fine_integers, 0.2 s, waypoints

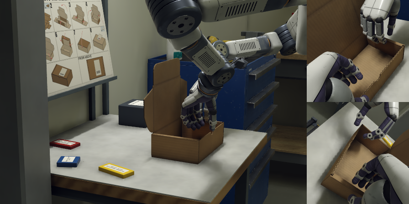R 417 -99 81, 0 0 -100, 2 100 0, 20, tips 15 29 124, 20 64 126, 4 65 125, -12 65 121, -28 67 109. L 370 60 99, -14 -25 -96, -89 45 1, 31, tips 15 -24 124, 21 -70 125, 4 -70 125, -12 -70 122, -28 -72 109. Base. Camera -64 1410 477, 40 -89 -22, -91 -41 1
41740,-9891,8083,-322,-31414,-26,2014,1491,2937,12385,2049,6429,12574,439,6473,12487,-1232,6517,12124,-2751,6685,10911,37016,5960,9948,15095,-24542,2049,3079,1488,-2402,12443,2094,-6985,12521,428,-6975,12536,-1237,-7031,12169,-2759,-7228,10919,0,0,0

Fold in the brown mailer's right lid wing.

41746,-10402,9287,-322,-31407,-1198,2017,1474,2918,12387,2050,6422,12575,443,6408,12494,-1228,6449,12134,-2763,6687,10909,37507,5708,10115,13434,-26356,1546,3087,1496,-2403,12446,2098,-6992,12520,430,-6982,12533,-1234,-7078,12161,-2767,-7244,10920,-1,15,0
